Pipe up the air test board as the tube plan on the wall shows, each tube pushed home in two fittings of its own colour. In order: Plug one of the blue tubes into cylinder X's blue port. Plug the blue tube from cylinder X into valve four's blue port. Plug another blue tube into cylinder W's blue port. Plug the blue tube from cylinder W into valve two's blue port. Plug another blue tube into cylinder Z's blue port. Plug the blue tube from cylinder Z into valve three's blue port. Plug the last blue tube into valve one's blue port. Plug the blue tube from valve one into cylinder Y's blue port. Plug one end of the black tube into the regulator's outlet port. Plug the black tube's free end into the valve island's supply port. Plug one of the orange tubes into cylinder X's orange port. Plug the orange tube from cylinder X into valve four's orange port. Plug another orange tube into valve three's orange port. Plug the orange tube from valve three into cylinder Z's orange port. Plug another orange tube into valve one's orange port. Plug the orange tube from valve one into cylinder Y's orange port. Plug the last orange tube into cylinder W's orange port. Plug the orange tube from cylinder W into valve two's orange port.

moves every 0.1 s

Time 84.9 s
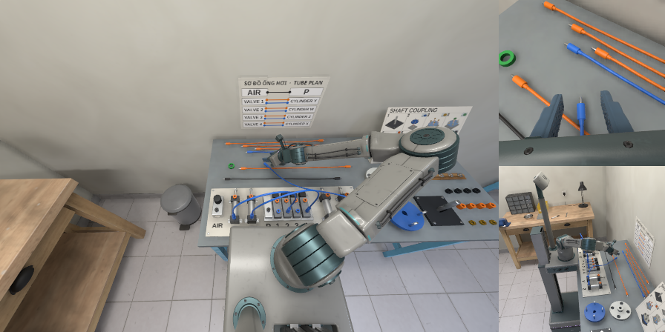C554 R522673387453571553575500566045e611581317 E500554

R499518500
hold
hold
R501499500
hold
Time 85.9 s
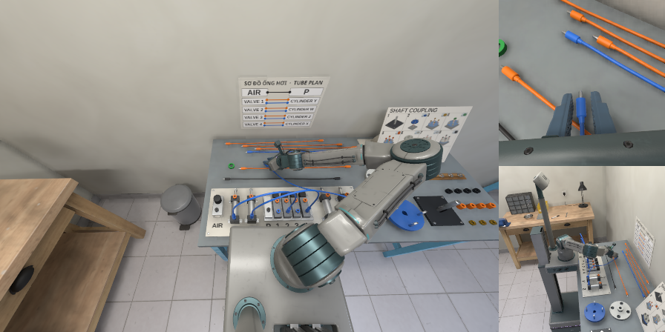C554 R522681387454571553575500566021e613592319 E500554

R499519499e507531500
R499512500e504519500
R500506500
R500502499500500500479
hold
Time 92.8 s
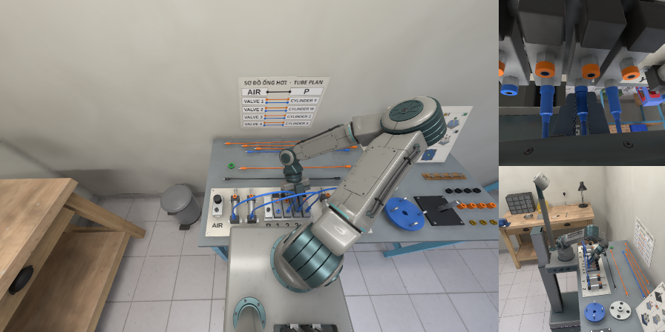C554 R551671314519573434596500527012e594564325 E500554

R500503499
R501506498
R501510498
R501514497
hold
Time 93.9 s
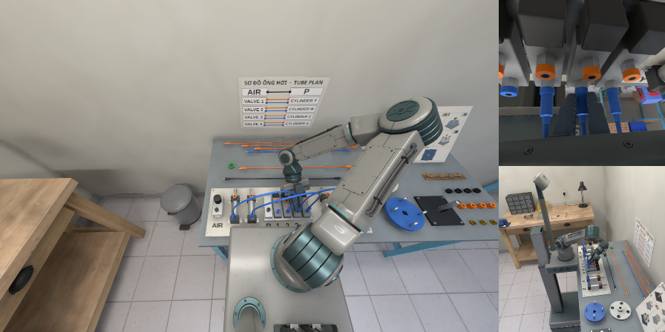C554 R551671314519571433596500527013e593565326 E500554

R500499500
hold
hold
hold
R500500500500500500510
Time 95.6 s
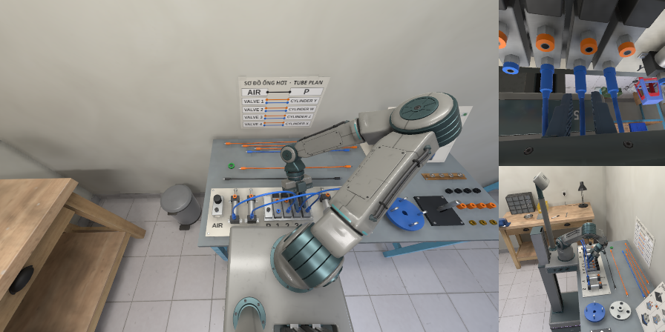C554 R551664313519572434596500527023e594559320 E500554

hold
R500500500
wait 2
R500502500
R500504500
R500504500
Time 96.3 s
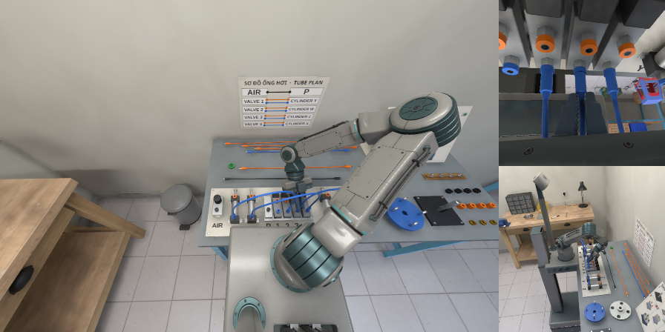C554 R552665313519572434596500527009e594560321 E500554

R500506500
R500508499
R501511499
R501514498
R501516498
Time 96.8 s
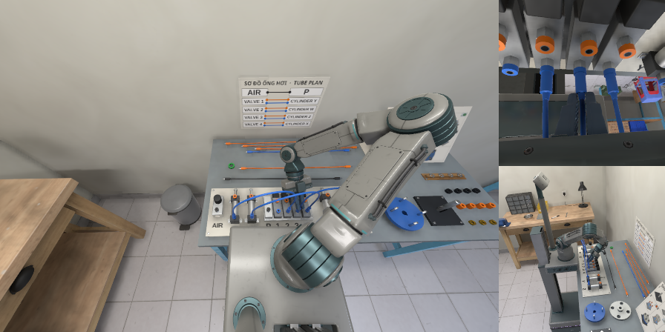C554 R552665313520571433596499527009e594561322 E500554

R501517497
R501516497
R501512498
R500500501500500500500
hold
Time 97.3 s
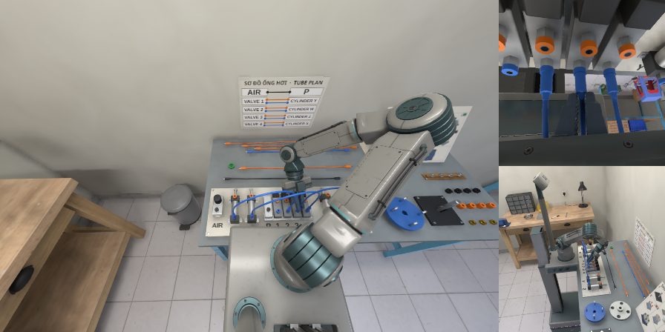C554 R552665313520571432596499527009e593560322 E500554

hold
R500501499
hold
R500501500500500500515
hold
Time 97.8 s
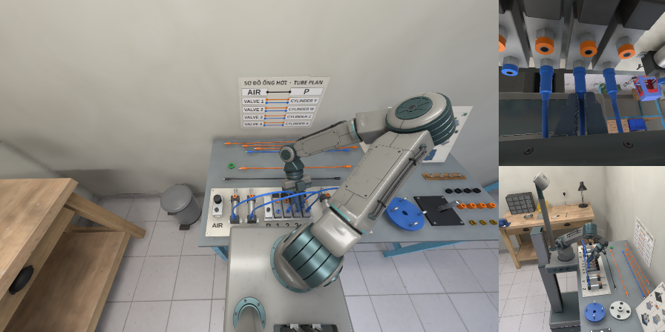C554 R552665313520570432596499527023e593560322 E500554

hold
hold
R499499502
R498497508
R495491517
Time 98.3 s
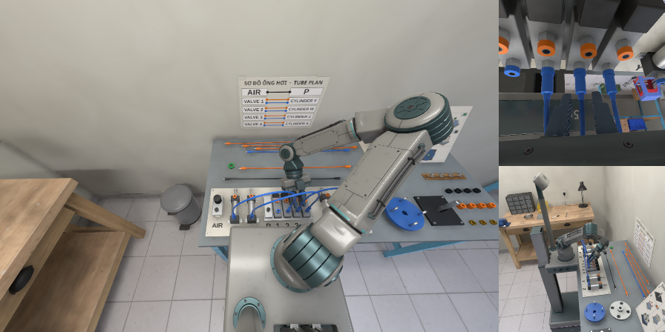C554 R551664315520570432596499527024e593561323 E500554

R492483528501500500500
R490471536503501501503
R489457538508502503500
R490452536513509503500
R489460533517520503500e499468463
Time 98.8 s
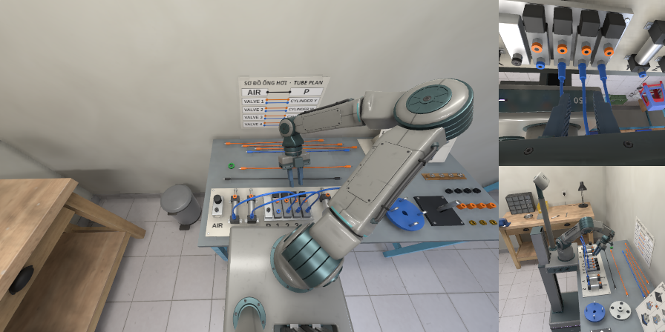C554 R546646333513579440598499520027e588551317 E500554

R490475530517530502503
R491487527515535501500
R491494524513537499500
R490498523511538497500
R490500523510538496500
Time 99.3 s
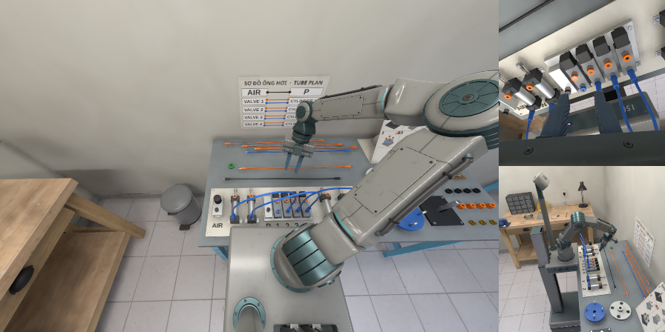C554 R541641346484591463591499459030e587541303 E500554

R490502523510537495500
R490502523509537494503
R490502523508537493500
R490502524507537492500
R490502523506537491500
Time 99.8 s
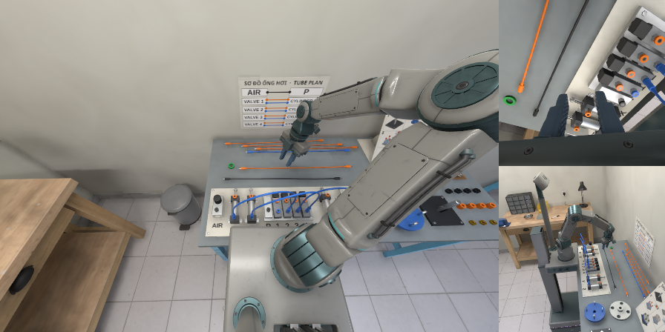C554 R536642357479597488548500412033e576533299 E500554

R489502523505538490500
R489502523504538489500
R489502523502537489500
R489502523501537489500
R488502522499538490503
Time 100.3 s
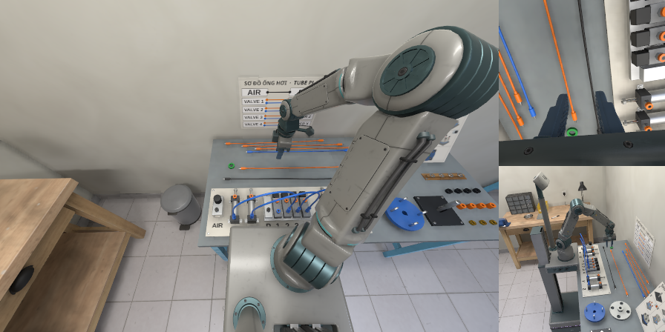C554 R531643369495600501486500401033e559528304 E500554

R488502522498538490500
R487502521497538490500
R487503521495538490500
R486503521494538491500
R485503521493538492500
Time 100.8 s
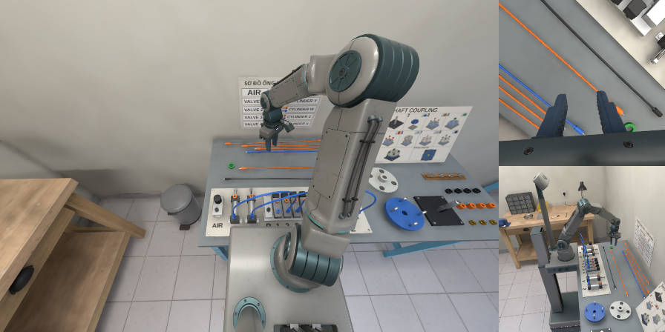C554 R524645379509599491428500430036e547533317 E500554

R484503520492538494500
R484503520491538495503
R484503520490537496500
R483503521490537497500
R482504520490537498500e495530529
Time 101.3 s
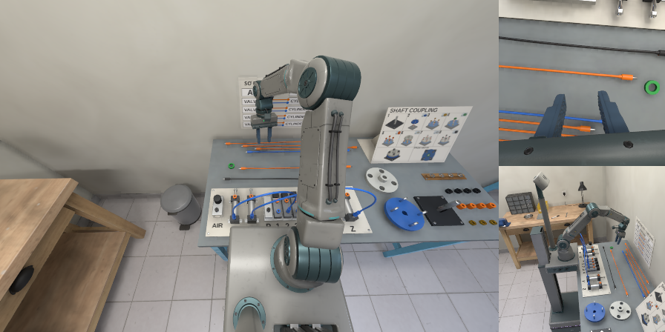C554 R516646388505596471402500482039e540546333 E500554

R481504520490537500500
R482505520490538502500
R483505520490538503503
R483506518491537504500
R485508517491537505500
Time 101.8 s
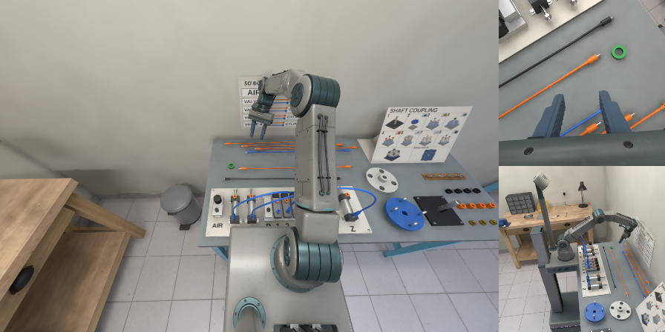C554 R507649399476588459414500551042e540560345 E500554

R486510516492537507500
R488512515493538508500
R489513514494538509500
R490515512495538509500
R491520511497537510503
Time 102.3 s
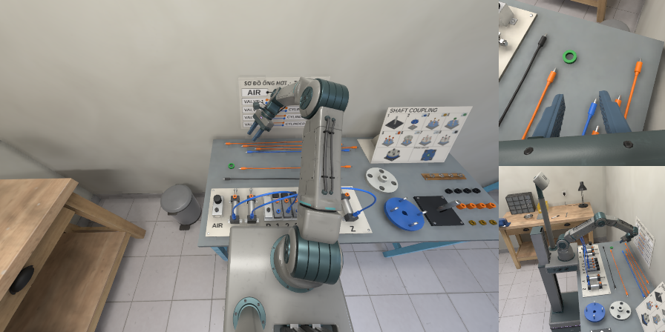C554 R501655406441577476463500593042e548564347 E500554

R492528511498537510500
R494536509499532509504
R497543505500521505500
R499542502500510502500
R499532500e509521509
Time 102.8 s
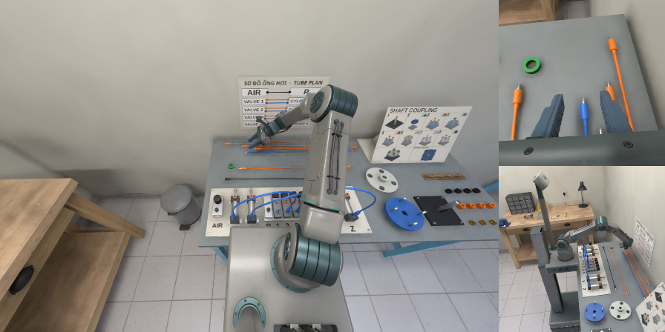C554 R499674410429571500501500600046e556569348 E500554

R500518500e507514505
R501507500e503506502
hold
hold
hold
hold
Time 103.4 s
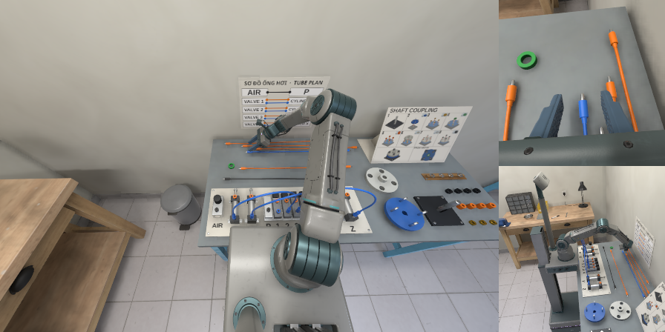C554 R499677410429571501501500600046e558573349 E500554

hold
R499506500500500500476
R499512500
R499520500500499500500
R499523500
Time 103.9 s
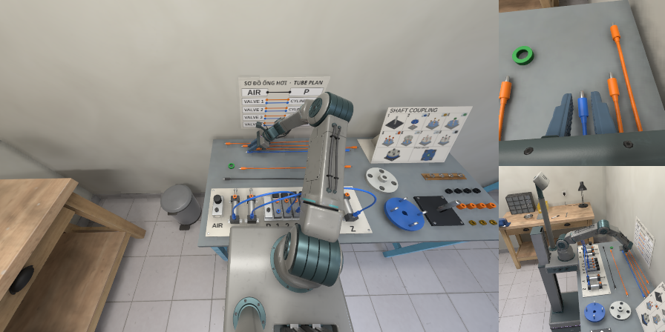C554 R498682410429571500500500600022e558576351 E500554

R499522500
R499516500
R500508500
R500502500501500500478
hold
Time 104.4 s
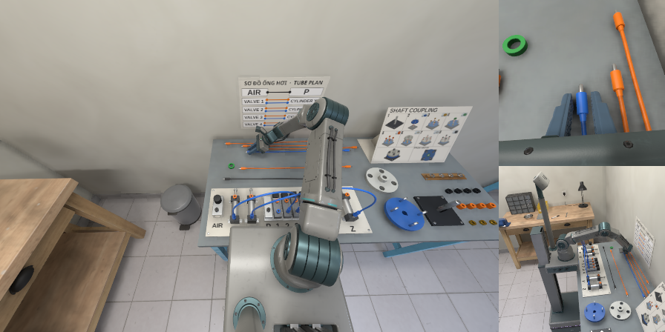C554 R498688410429571500500499600013e558581353 E500554

hold
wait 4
R501498500
R501495500
R500490500
R500484500
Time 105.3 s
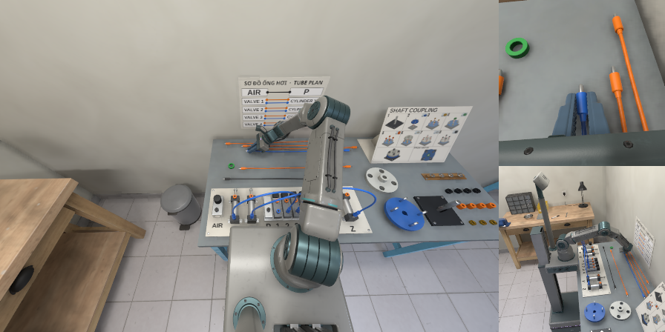C554 R498685410429571500500499600012e558580352 E500554

R500471499500501497500
R501461498499503492500
R501458495499506483500
R501464491498510475500
R502470487497512471500
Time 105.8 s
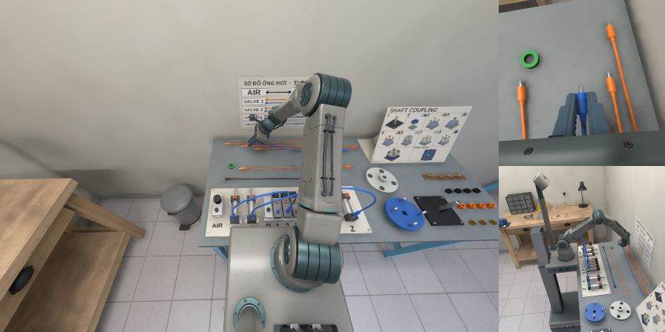C554 R499668407449586505510500600012e546559344 E500554

R505476484496514470500
R507482479495514471500
R509486474494515472500
R512490461493518476500
R516494448493521480500
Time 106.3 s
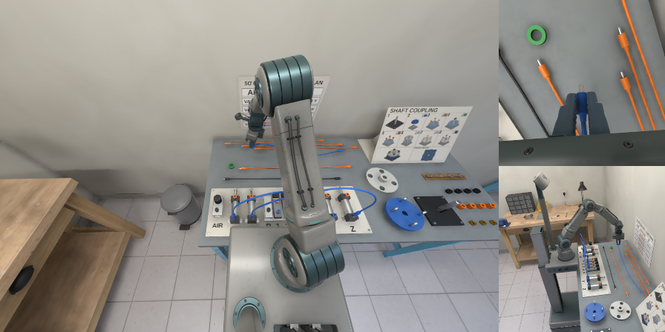C554 R503660393493600503536500593012e517544328 E500554

R520497437493523483500
R521500433491524484500
R520502436488523483500
R518502441484521481500
R517502445482519480500
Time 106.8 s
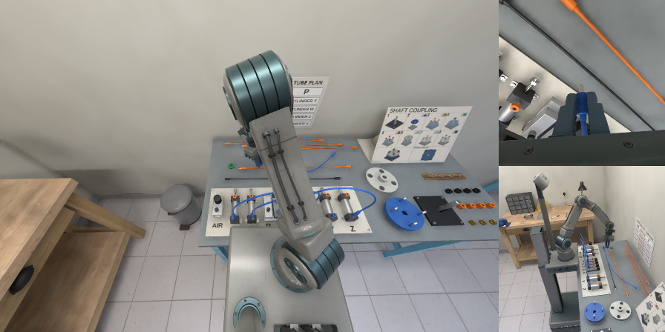C554 R512660362519596482568500573012e503538314 E500554

R517502445480519480500
R518503445479519482500
R519503444478519484500
R522505440480518487500e493513513
R524506437483515490500
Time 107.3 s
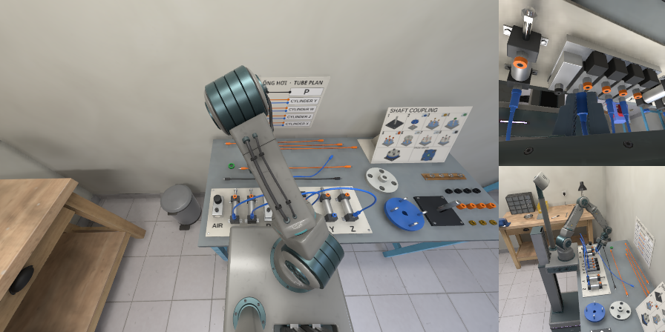C554 R522662334531576443588500548012e494545317 E500554

R524507441489510494500
R522508451
R516506466
R510504479
R504502491
